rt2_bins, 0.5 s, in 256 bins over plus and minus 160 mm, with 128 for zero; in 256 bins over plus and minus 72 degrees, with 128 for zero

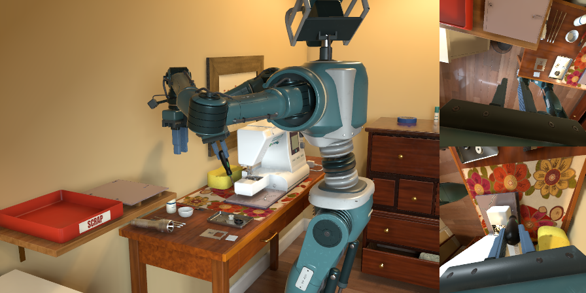R 507 -183 953, -27 -18 -95, 95 9 -29, 25. L 357 329 1098, 0 0 -100, -1 -100 0, 23. Base. Camera -393 1389 1382, 49 -85 -21, -87 -50 -2

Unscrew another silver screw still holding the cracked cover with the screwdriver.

0 128 128 125 115 113 68 254 128 128 128 128 128 128 201 128 128 128
